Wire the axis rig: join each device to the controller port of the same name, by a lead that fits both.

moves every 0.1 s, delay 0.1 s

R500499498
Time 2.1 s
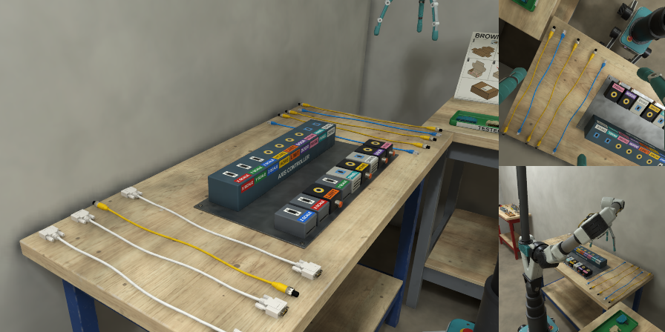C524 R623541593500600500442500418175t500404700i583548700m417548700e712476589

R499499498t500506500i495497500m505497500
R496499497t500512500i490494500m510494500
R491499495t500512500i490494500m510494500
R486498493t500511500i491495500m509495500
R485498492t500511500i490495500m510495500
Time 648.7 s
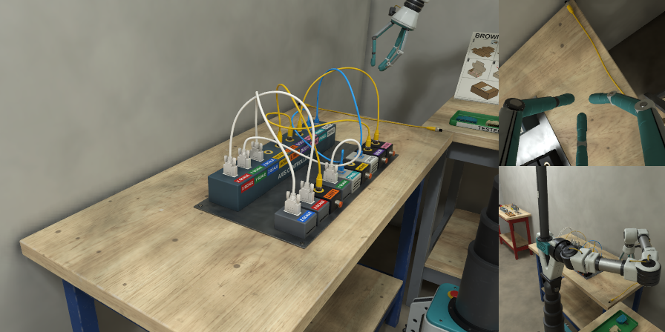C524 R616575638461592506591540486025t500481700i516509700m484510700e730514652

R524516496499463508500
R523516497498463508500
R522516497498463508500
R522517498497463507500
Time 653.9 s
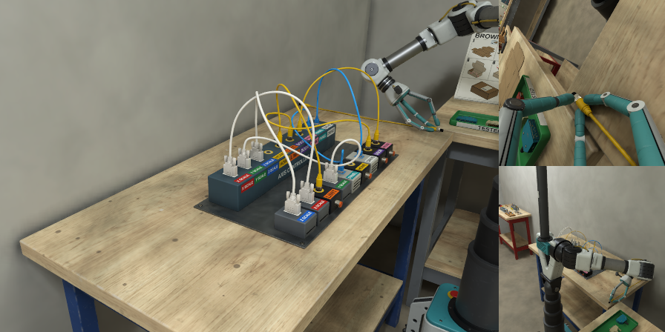C524 R664625620567558454453582533016t500481700i511503701m488503701e692537654

hold
hold
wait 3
R501494498500500501500
R501487498501500502500
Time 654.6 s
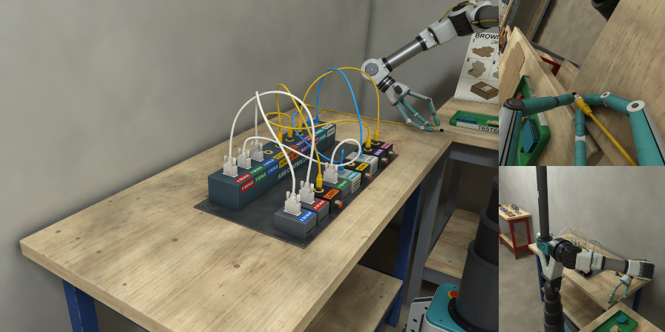C524 R664625620567557454453582533016t500481700i511504701m488504701e692537654

R501477498502500503500e511484503
R501471498503500504500
R501470498503500504500
R501475498502500503500
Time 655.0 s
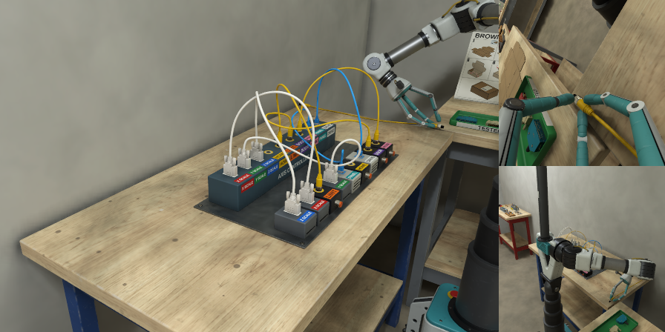C524 R664620620566560455451580534017t500481700i510503701m488508702e695534655

R501483498
hold
hold
R500497499
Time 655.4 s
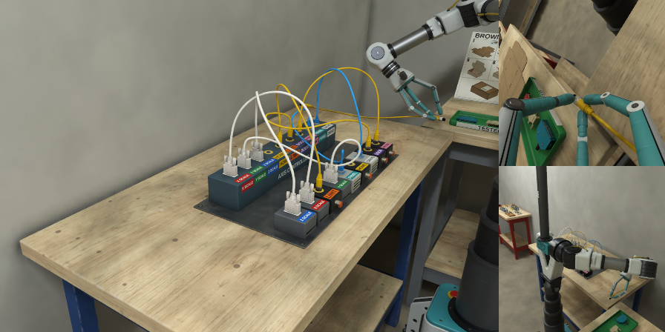C524 R664614620564563456448578535017t500481700i510503701m488508702e698530656

R500498499
hold
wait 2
R499492496502501503500
R497483493504502506500
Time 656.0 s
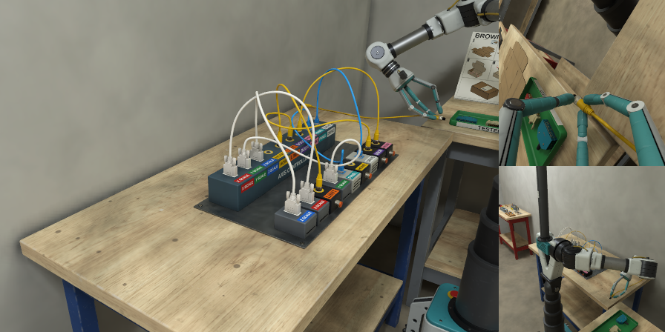C524 R664614620564562456449578535017t500481700i510503701m488508702e698530656

R494468488508504510500
R491456483511505514500
R488448479513507517500
R486447477514508518500e535473499
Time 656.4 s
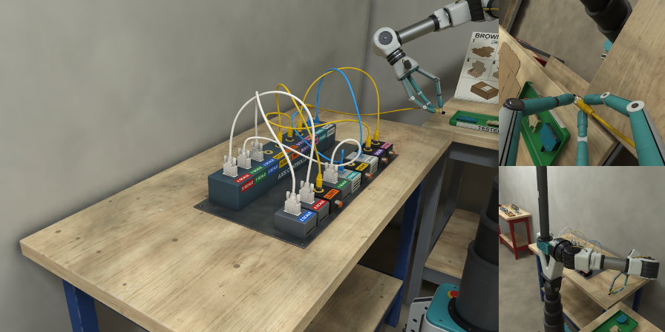C524 R661605617555573459442569544017t500481700i510503701m488508702e704526656

R485451476514510518500
R483457476515512517500
R481462476515514516500
R480466476516515516500
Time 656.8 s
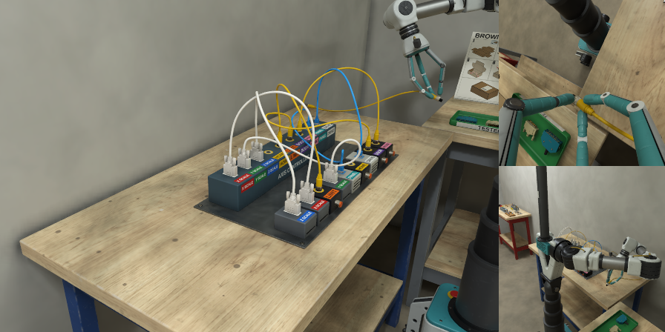C524 R655592611536588467436548560017t500481700i510503701m488508702e714518655

R480468476516514515500
R481470477515514514500
R484475480513511511500
R488482485510509508500
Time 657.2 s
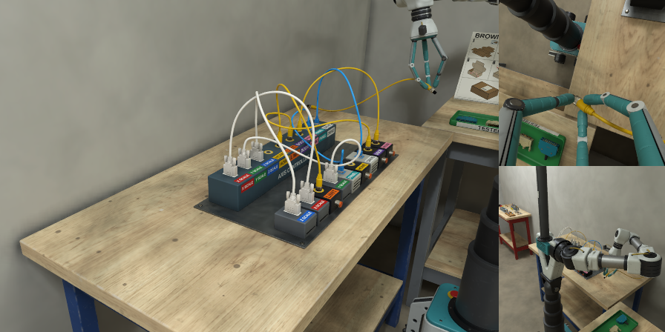C524 R647583605517596479440527576017t500481700i510503701m488508702e717512655

R493489490506505505500
hold
hold
hold
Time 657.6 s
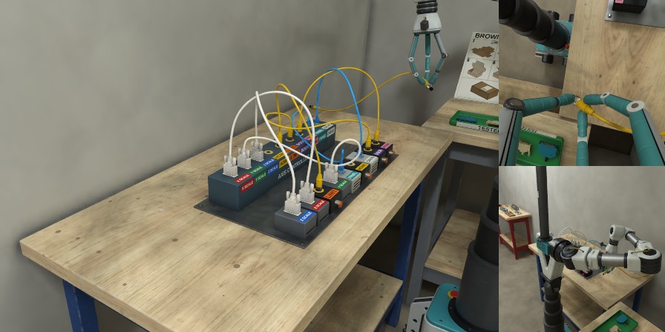C524 R645579602510598485444518581017t500481700i510503701m488508702e715509654

hold
hold
hold
hold
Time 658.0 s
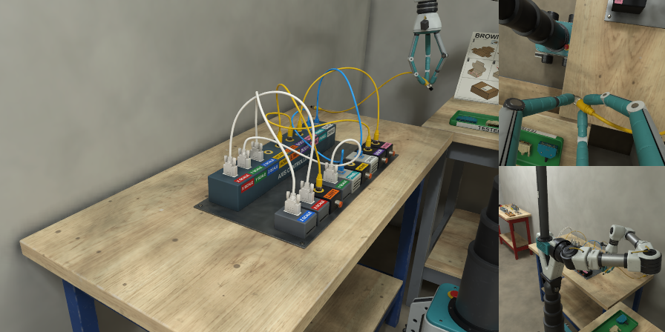C524 R644579602510598485444518581017t500481700i510503701m488508702e716509654

hold
B499507500
B496518500
R499498496501500500500 B493532500
B491544500
B490554500
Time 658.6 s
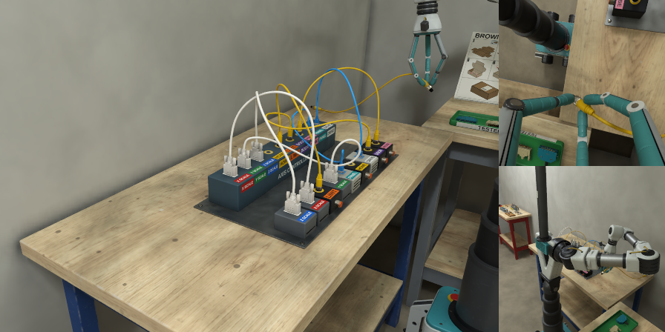C524 R643580598510598484444518581017t500481700i510503701m488508702e712509648

B488561500
B487564500
B487565500
B487563500
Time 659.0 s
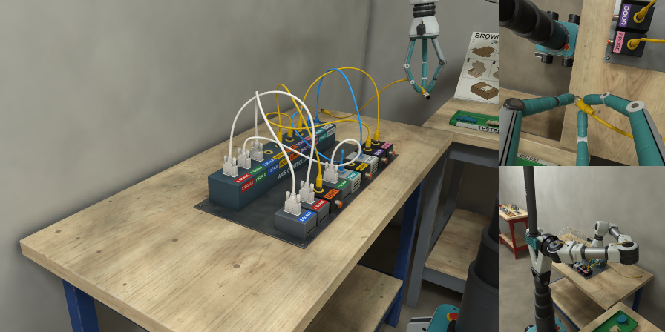C524 R633579576510598486444517581017t500481700i510503701m488508702e700508625

B488559500
B489552500
B491544500
B493534501
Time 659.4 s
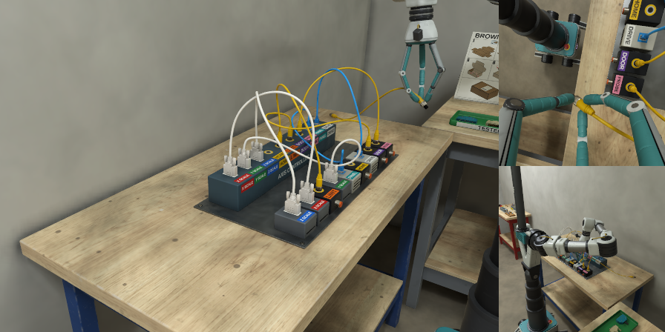C524 R621579549510599486444517581017t500481700i510503701m488508702e692509602

B496522501
B498509500
hold
hold
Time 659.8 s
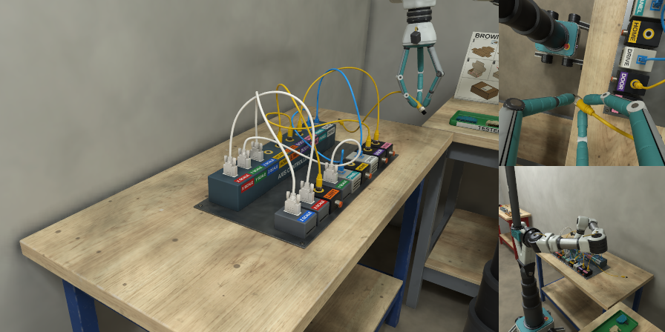C524 R616579539510599486444517581017t500481700i510503701m488508702e689510592

hold
hold
hold
hold
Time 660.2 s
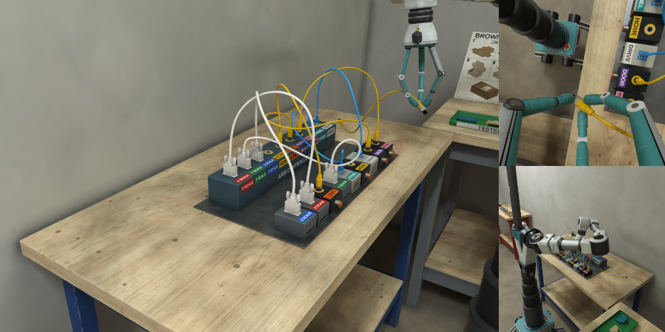C524 R618579542510598485444518581017t500481700i510503701m488508702e689510593

hold
hold
hold
hold
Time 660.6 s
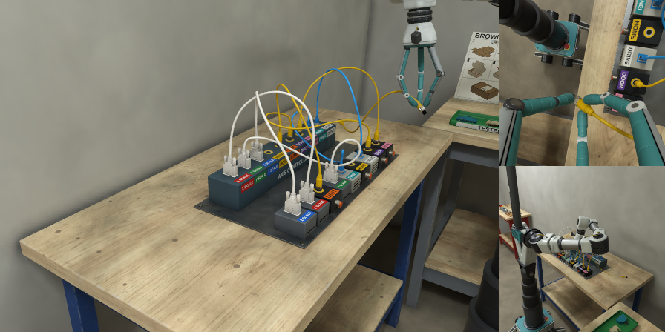C524 R617579541510598486444517581017t500481700i510503701m488508702e688509592

R497499494502502502500
R493500489505504503500
R485501480510508506500
R478503473515511509500
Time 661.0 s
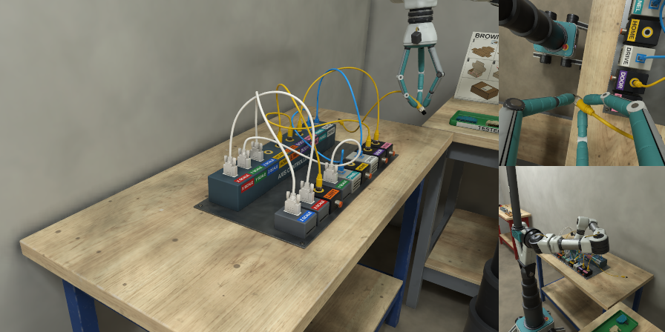C524 R617579540509599486444516581017t500481700i510503701m488508702e687509593

R473504467518514511500
R470505463520515511500e433466488
R468506462521516511500
R466507464522516510500
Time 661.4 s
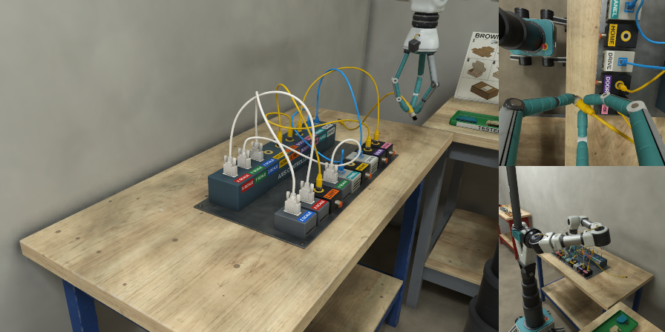C524 R608581533498600504455496589017t500481700i510503701m488508702e672502591

R463509468522516510500
R462512473523516509500
R459514478523517508500
R458516482523517507500
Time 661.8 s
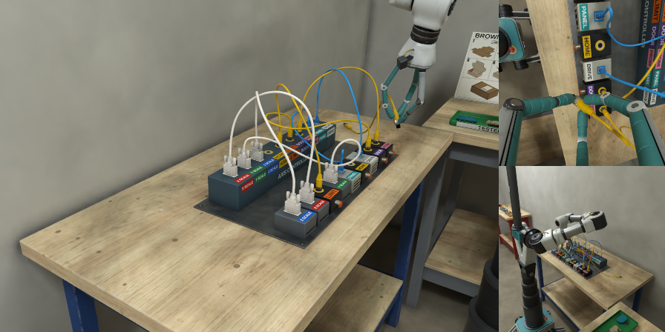C524 R597584525492595529473470591017t500481700i510503701m488508702e640490579

R457517484523516505500e418497431
R457518486523515504500
R460521490520513503500
R465525493516510503500
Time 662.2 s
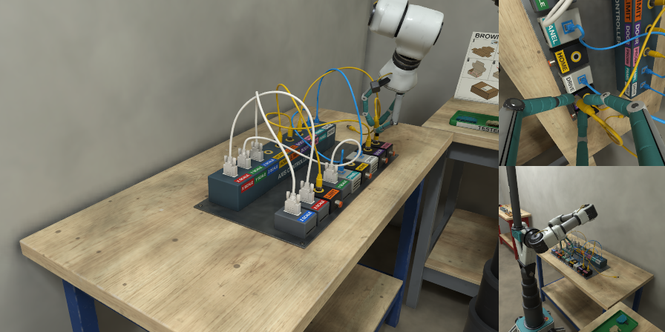C524 R585588522493586550489450586017t500481700i510503701m488508702e613488558

R472530499510506502500
R479532502506503501500
R486531504
R492528503
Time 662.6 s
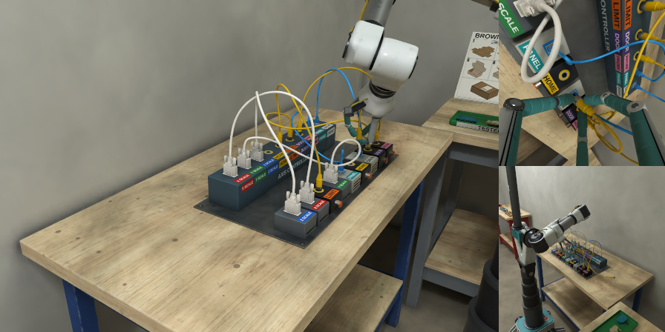C524 R573597521498576565499435576017t500481700i510503701m488508702e600494546

R496521501
R498514499
R499508498
hold
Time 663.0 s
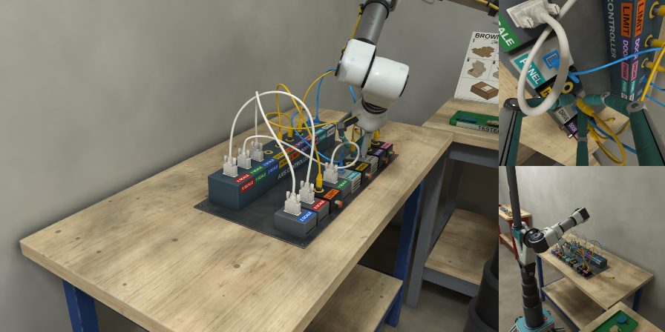C524 R571604522498576565500435576017t500481700i510503701m488508702e597499544

hold
hold
hold
R501499499500498500500
R502499499499494500500
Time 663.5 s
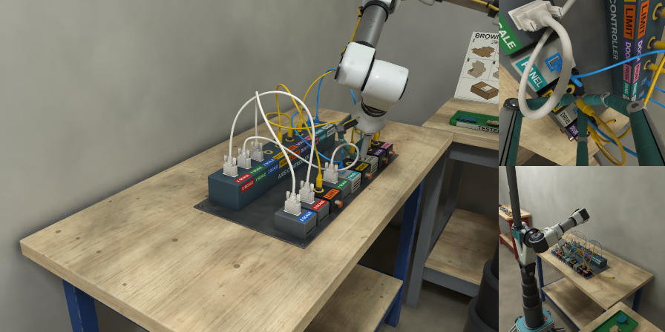C524 R571605522498576565500435576017t500481700i510503701m488508702e597500544

R503499499499489500500
R503498499498484499500
R503499499498480499500
R504499499497477499500
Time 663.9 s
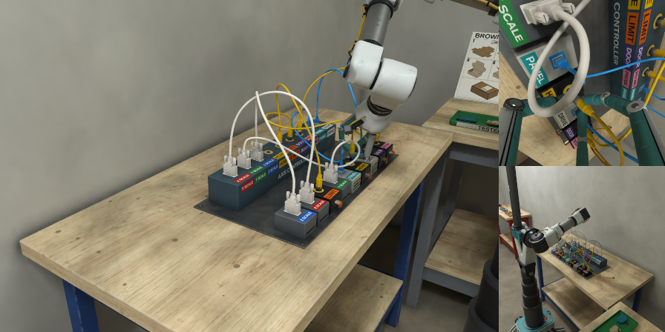C524 R571605522490577563490436576017t500481700i510503701m488508702e598499545

R504499499497476499500
R504498500497476499500
R503499500498477498500
R503499500498478498500
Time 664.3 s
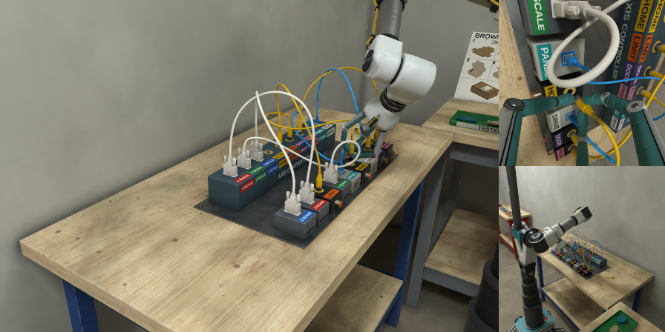C524 R571606522476579556470439573017t500481700i510503701m488508702e602495550

R502499500499482498500
R502499500499486499500
R501499499
hold
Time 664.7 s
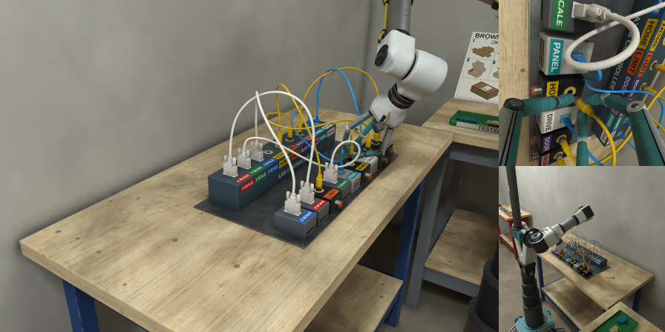C524 R571606522467580550456440567017t500481700i510503701m488508702e607492554

hold
hold
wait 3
R500500498499500499500
R500501498498500498500
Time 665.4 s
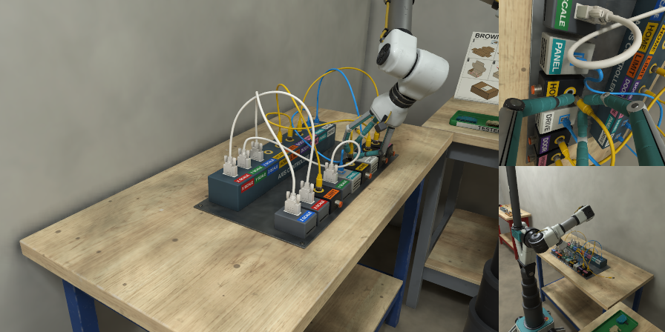C524 R571606522466580549454441566017t500481700i510503701m488508702e608492555

R500502499497500497500
R500503499497500497500
R500503499
R501503498
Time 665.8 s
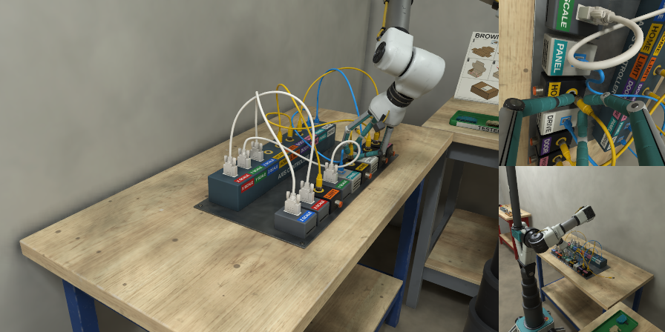C524 R571607522468583546453444568017t500481700i510503701m488508702e609492556

hold
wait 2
R500499499
hold
hold
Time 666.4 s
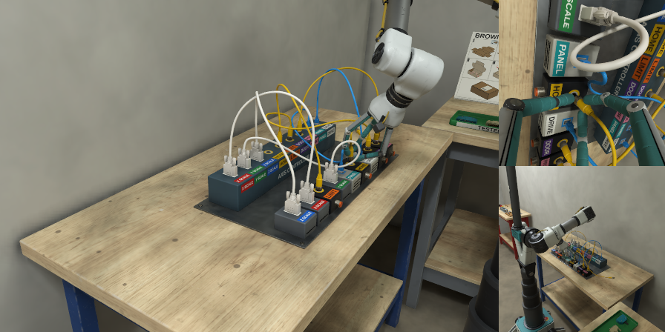C524 R571608522469583546452445568017t500481700i510503701m488508702e609493557

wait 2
R501501499
R501502499499500500500
R501504498
R501503498
R501502498
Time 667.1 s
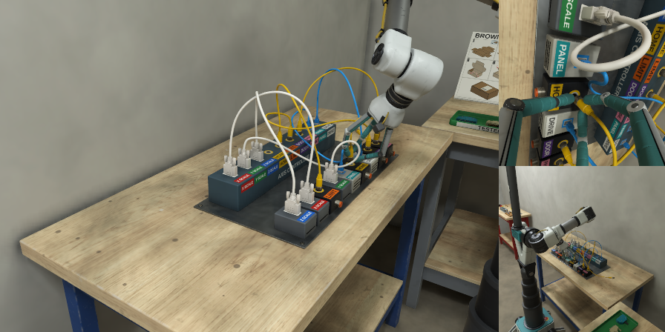C524 R571608522469583545452445569017t500481700i510503701m488508702e609493557

hold
R500501499
hold
hold
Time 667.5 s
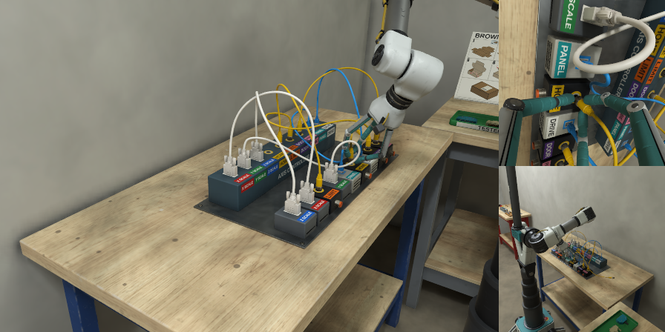C524 R572609521469584545452445569017t500481700i510504701m488509702e609494557

hold
R501501499
R501502500
R502503500
R502504500499500499500
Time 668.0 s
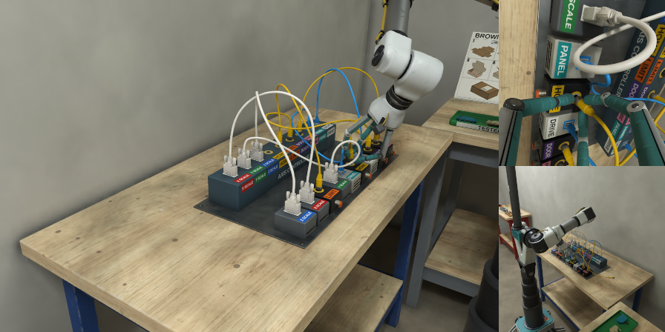C524 R572609522469584545452445569017t500481700i510504701m488509702e609494558

R502503500495500496500
R502502501490500493500
R500500502487500491500e529501530
R499499503485500490500
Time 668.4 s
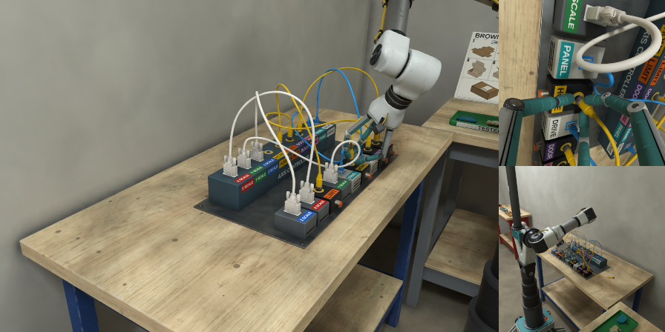C524 R572610521471586542451449571018t500481700i510504701m488511702e611494560

R498500502488500492500
R498501501491500494500
hold
hold
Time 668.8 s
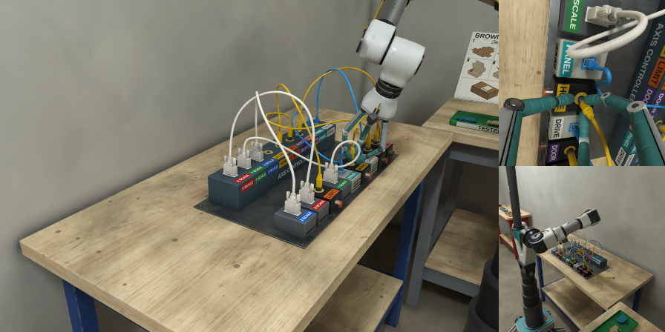C524 R573610522479593530447463577018t500481700i510504701m488511702e619495568

R500502499
hold
hold
R499502500
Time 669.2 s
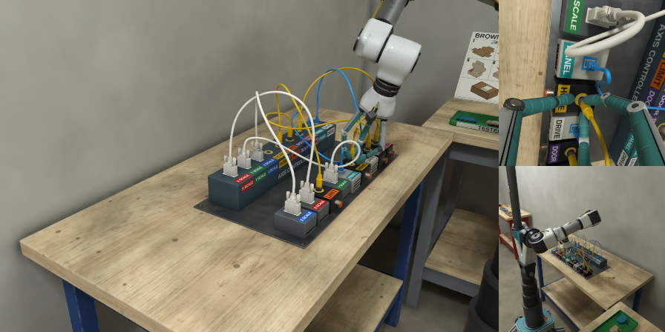C524 R572610522480594528446466577018t500481700i510504700m488511702e620495569

R499503500
hold
hold
R500502500
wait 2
Ri495500499m505498499
Ri499500500m500500501
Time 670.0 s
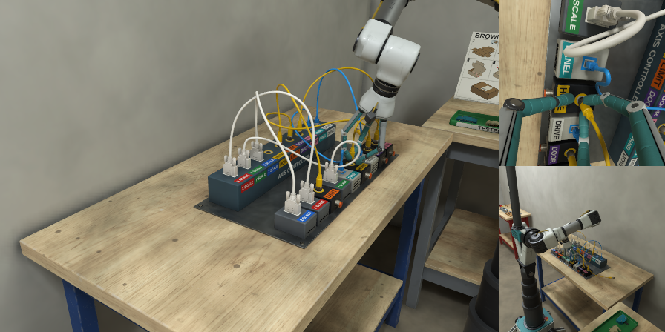C524 R572611522480594528447466577017t500481700i509503700m488511702e620496569

Rt500499500i501501500m499500500
Rt500498500i501501500m499501499
Rt500497500i502502500m498501499
Rt500497500i502502500m498502500
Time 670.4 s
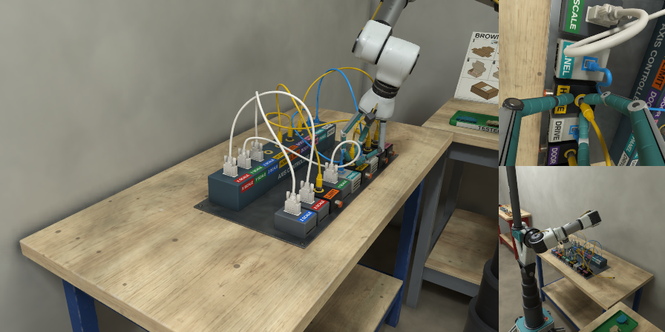C524 R572611522480594528446466577021t500479700i511503700m486512702e620496569

R500499499t500493500i510508499m492503499
Rt500496499m494501498
Rt500500499i505505499m496499498
Rt500503500m500498499
